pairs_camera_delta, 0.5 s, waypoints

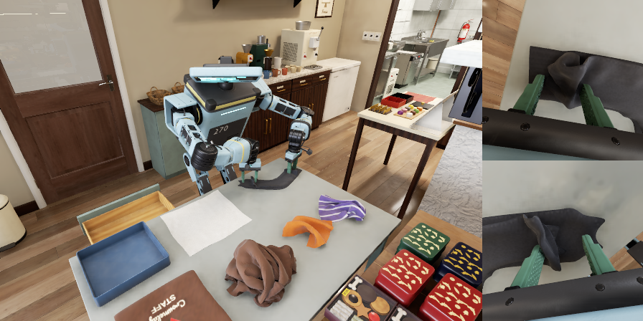R 45 104 1430, -1 85 52, -100 1 -4, 56. L 292 48 1527, -1 85 52, -62 40 -67, 53. Base. Camera 1649, 0 -86 -51

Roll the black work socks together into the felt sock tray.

R: position x=-5 y=-30 z=-18 rotation rx=+0.3 ry=+0.4 rz=+0.1 grip=+9 | L: position x=+1 y=-42 z=-25 rotation rx=-0.3 ry=+0.1 rz=+0.0 grip=+3 | base forward=+0 left=-1 turn_left=+0.0
